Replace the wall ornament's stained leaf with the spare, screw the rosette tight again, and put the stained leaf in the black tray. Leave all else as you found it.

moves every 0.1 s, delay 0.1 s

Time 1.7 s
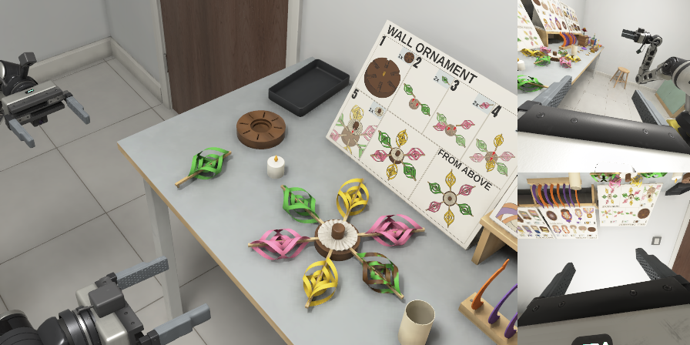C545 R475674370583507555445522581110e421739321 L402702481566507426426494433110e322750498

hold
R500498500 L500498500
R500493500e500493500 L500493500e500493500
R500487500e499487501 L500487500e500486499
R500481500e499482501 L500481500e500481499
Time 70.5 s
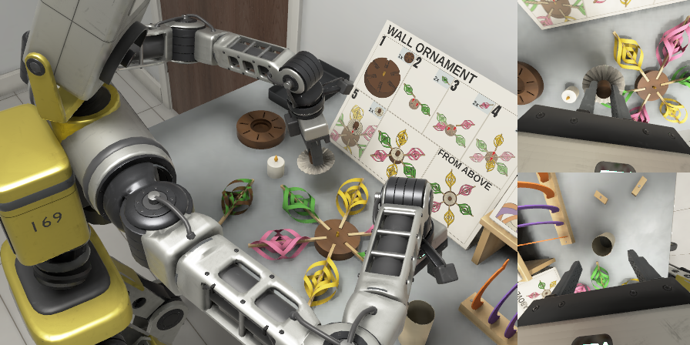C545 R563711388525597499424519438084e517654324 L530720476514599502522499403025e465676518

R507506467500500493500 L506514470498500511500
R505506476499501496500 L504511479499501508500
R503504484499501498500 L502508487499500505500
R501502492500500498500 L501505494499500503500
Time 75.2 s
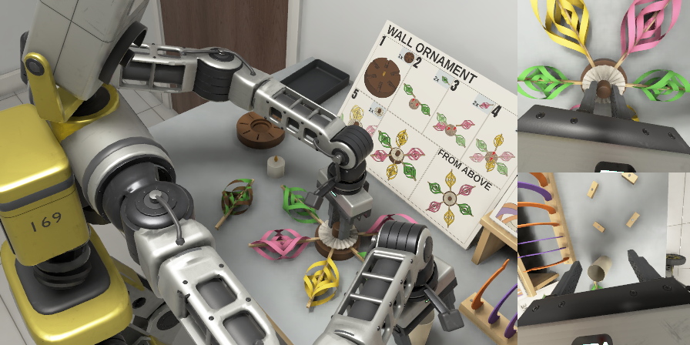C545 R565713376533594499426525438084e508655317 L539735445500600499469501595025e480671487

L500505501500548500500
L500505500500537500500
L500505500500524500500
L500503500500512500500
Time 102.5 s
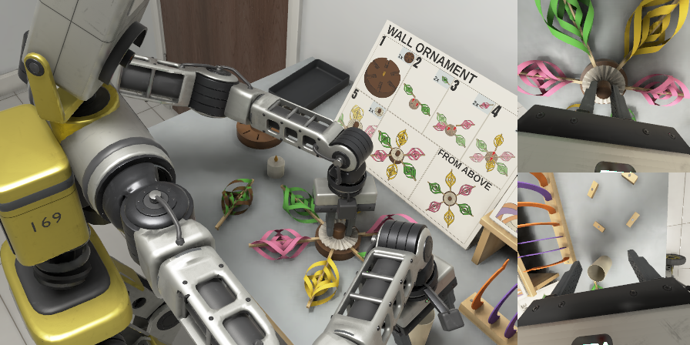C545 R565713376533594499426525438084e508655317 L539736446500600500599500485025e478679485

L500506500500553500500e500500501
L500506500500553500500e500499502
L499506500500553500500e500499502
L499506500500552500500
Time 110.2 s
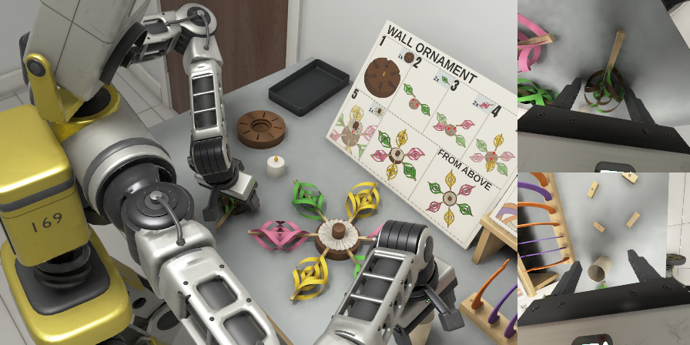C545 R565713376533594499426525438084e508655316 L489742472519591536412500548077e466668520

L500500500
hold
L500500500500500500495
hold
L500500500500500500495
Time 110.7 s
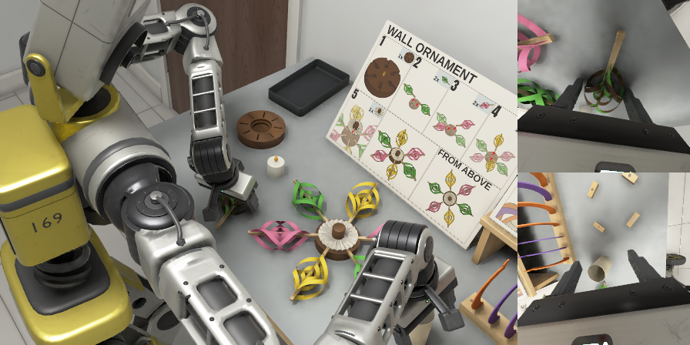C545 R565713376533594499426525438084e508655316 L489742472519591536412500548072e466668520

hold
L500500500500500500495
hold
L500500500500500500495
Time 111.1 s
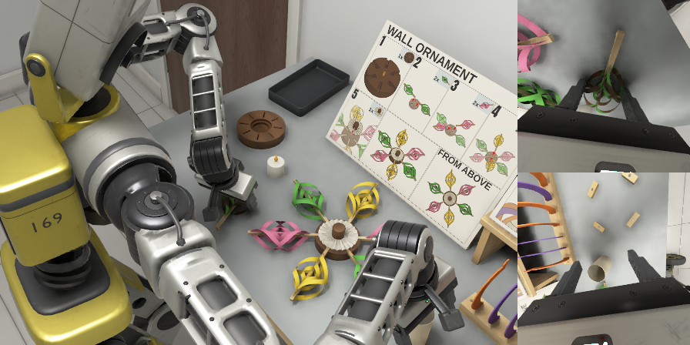C545 R565713376533594499426525438084e508655316 L489742472519591536412500548063e466668520

hold
L500500500500500500495
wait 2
L500497500
L500494500
L500490500
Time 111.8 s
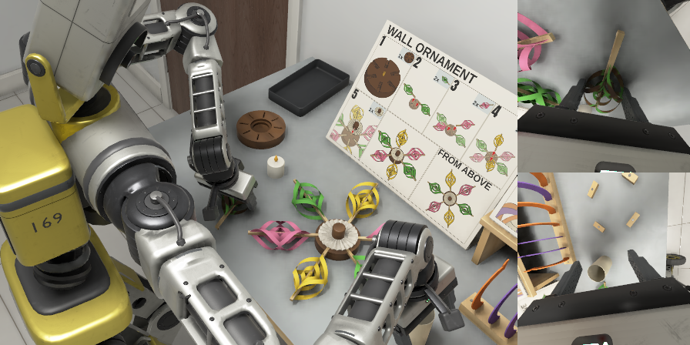C545 R565713376533594499426525438084e508655316 L489741472519591536412500548063e466667520

L500485500
L501480502
L502477505
L505475512499501500500
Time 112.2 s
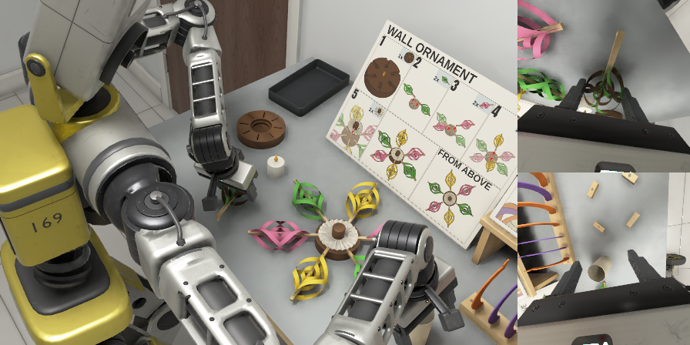C545 R565713376533594499426525438084e508655316 L489732473520591536412500548063e465662522

L508474520499502500500
L512476528500503500500
L515480535500503500500
L517486541500504500500
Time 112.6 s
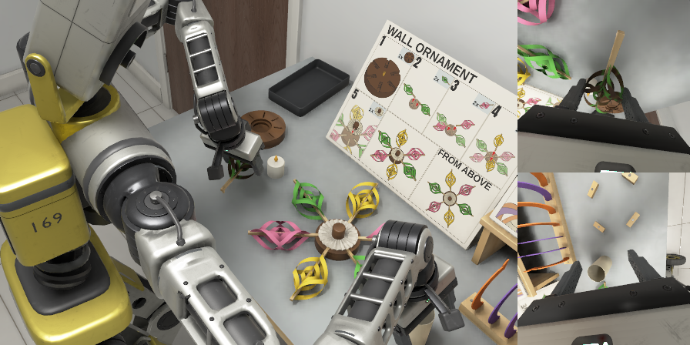C545 R565713376533594499426525438084e508655317 L494722485521592534414501551063e457653531

L518491545500504500500
L519496546501504500500
L519499546501505500500
L520501546500505500500
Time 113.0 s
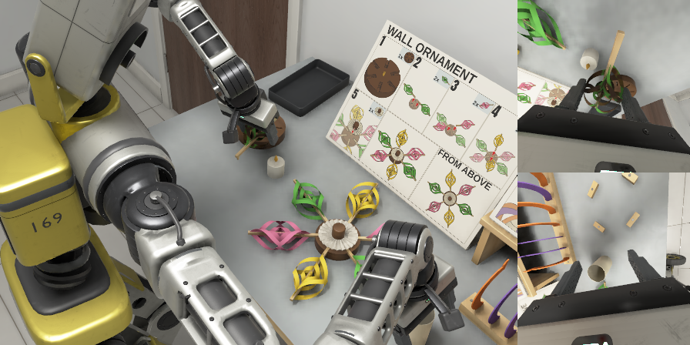C545 R565713376533594499426525438084e508655316 L502720505523592533418500557063e444650539

L520502547500504499500
L519503547500504499500
L519503546500505500500
L519503546500505500500
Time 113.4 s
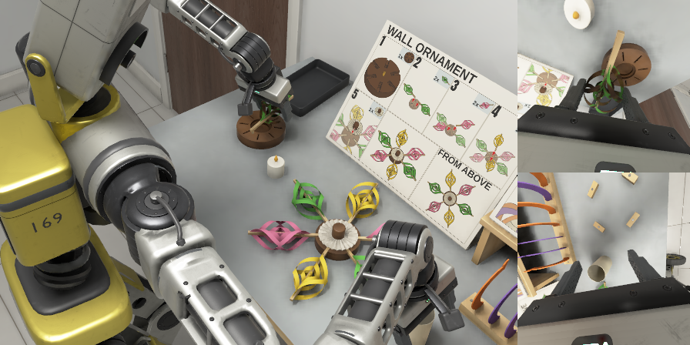C545 R565713376533594499426525438084e508655316 L511721525525592531422501562063e437651543

L519504546501505500500
L519505546501505499500
L518506544500504499500
L516506539500504500500
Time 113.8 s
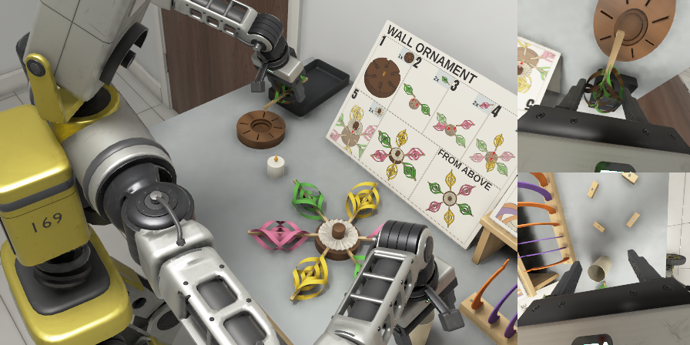C545 R565713376533594499426525438084e508655316 L519723545528592529426501568063e436653543

L514505531501503500500
L510504521501502499500
L506503514
L503502507500501500500
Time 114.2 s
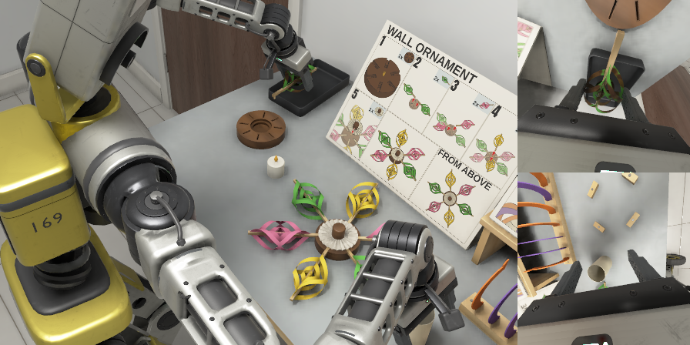C545 R565713376533594499426525438084e508655316 L524725556529591529429501570063e438656542

hold
hold
hold
L502501503
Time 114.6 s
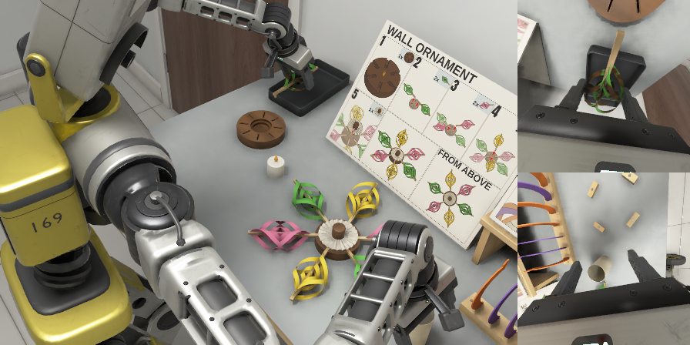C545 R565713376533594499426525438084e508655316 L524725556529591529429500570063e439656542

L504501507
L508502512
L511503517
L514505522
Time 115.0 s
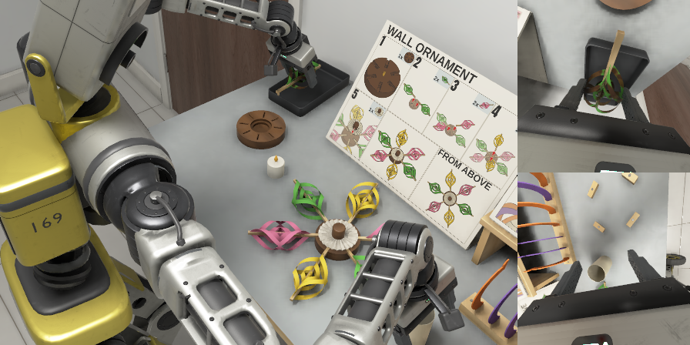C545 R565713376533594499426525438084e508655316 L528726562529591528429500570063e442657540

L516506524500499500500
L516509523
L513511519
L509514513
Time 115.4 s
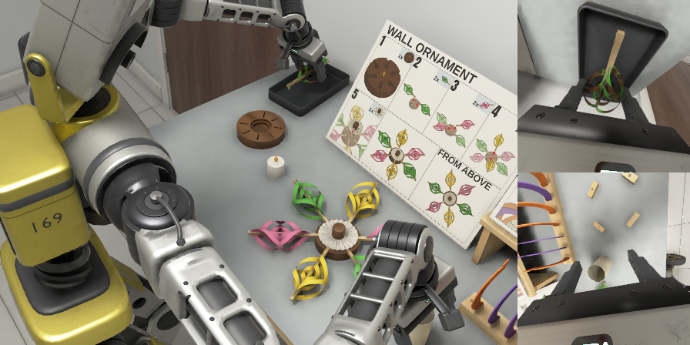C545 R565713376533594499426525438084e508655316 L534730571528592528428501570063e452663534

L505516508
L502517504501500500500
L501517502
L500514501
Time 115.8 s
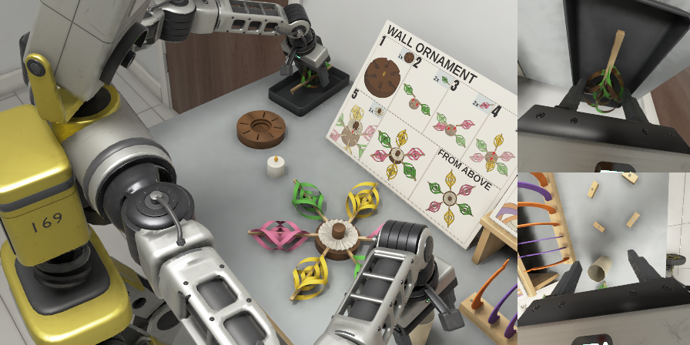C545 R565713376533594499426525438084e508655316 L535737573528591529428500570063e456668530

L500510500
L500506500
L500504500
hold
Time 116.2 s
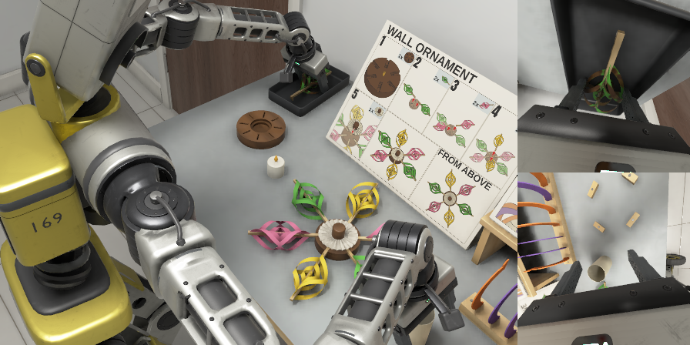C545 R565713376533594499426525438084e508655316 L535741574528591529428500570063e457670529

hold
hold
L500500500500500500510
L500500500500500500508
hold
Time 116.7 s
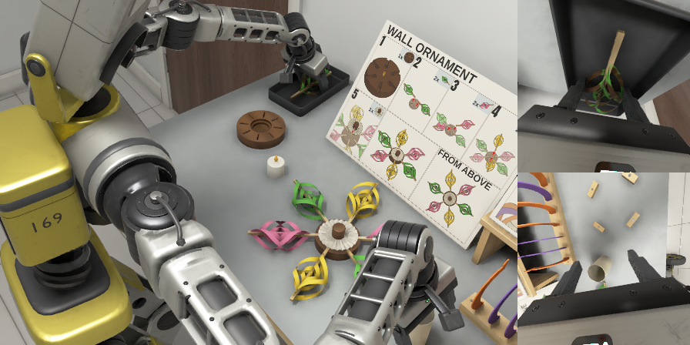C545 R565713376533594499426525438084e508655316 L535741574528591529428500570073e457670528

hold
hold
L500499500
L499496499
L498492498
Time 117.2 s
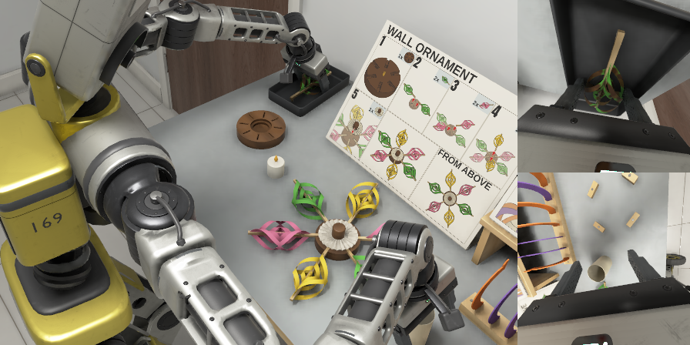C545 R565713376533594499426525438084e508655316 L535740573528591529429500570071e456669529

L495486496
L492479492
L487473488499500500523
L482469484498500500500
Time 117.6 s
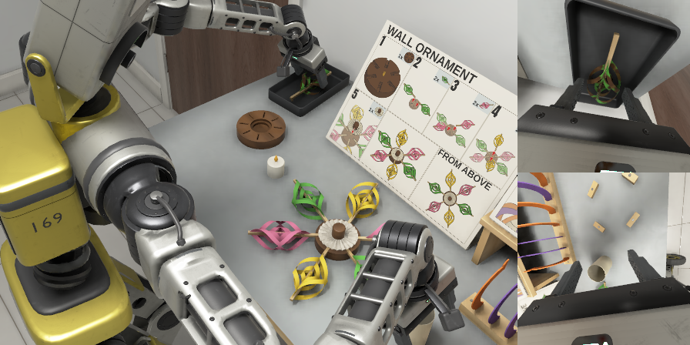C545 R565713376533594499426525438084e508655316 L532731570528591529428500570088e449662536

L477467482498500499500e467472520
L473466479497500499500
L472468478497501500500
L474472480497501500500
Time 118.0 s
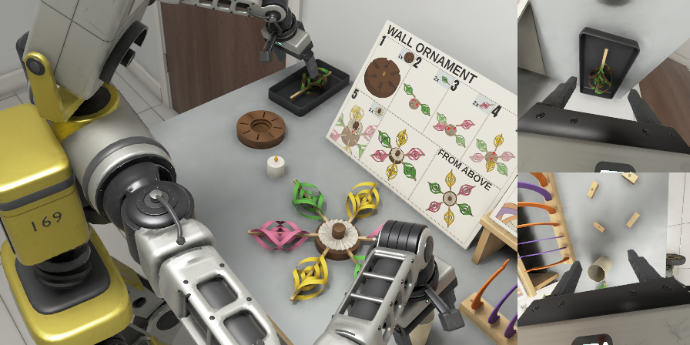C545 R565713376533594499425525438084e508655317 L521717561530592526429503570094e434652544

L480478484
L486485489498500500500
L493491494
hold
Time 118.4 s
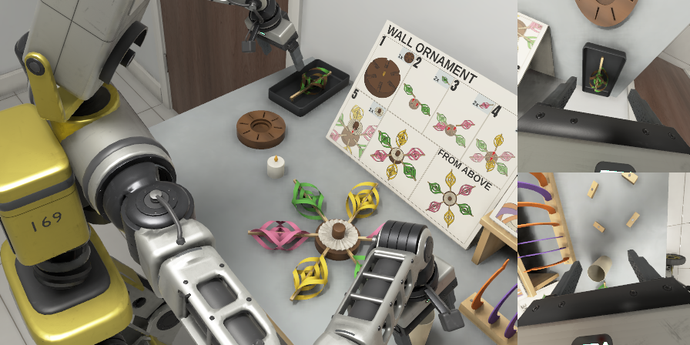C545 R565713376533594499426525438084e508655317 L514710556530592524429505570094e426648546

hold
hold
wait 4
L499500500
hold
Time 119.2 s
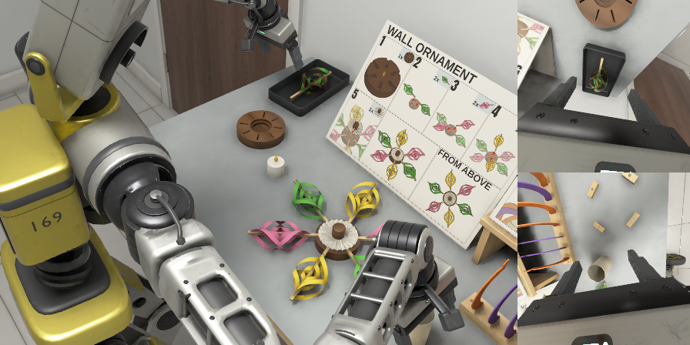C545 R565713376533594499426525438084e508655317 L514709556530592524429505570094e426648546

L500500500
hold
hold
hold
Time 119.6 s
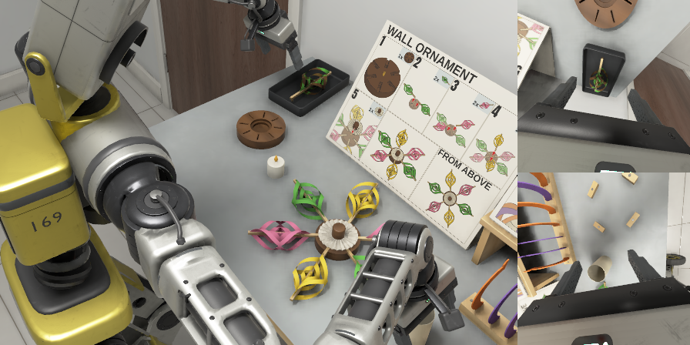C545 R565713376533594499426525438084e508655317 L514710556530592524429505570094e426648546

hold
hold
hold
hold
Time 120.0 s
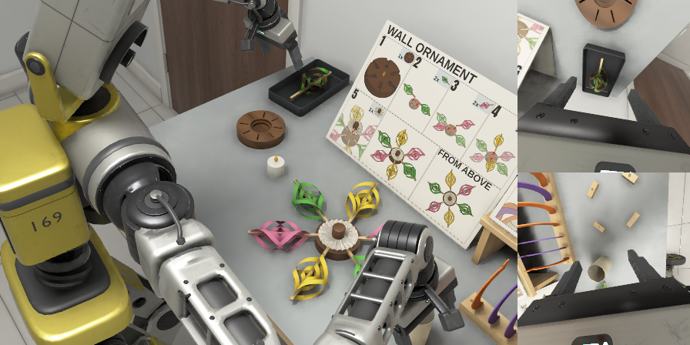C545 R565713376533594499426525438084e508655317 L514710556530592524429505570094e426648546

done
